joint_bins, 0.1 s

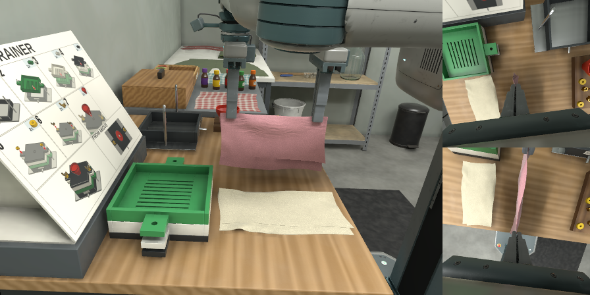R joints 88 11 -86 133 90 -93 123, 351 47 154, 0 0 -100, -1 -100 0, 2. L joints 91 19 -90 103 91 -92 84, 558 48 157, 0 0 -100, -1 -100 0, 2. Torso joints 685. Base. Camera 583 792 406, 0 -91 -42, -100 -1 3

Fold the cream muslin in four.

128 127 128 127 128 128 128 0 129 129 127 129 129 129 128 2 128 128 128 128
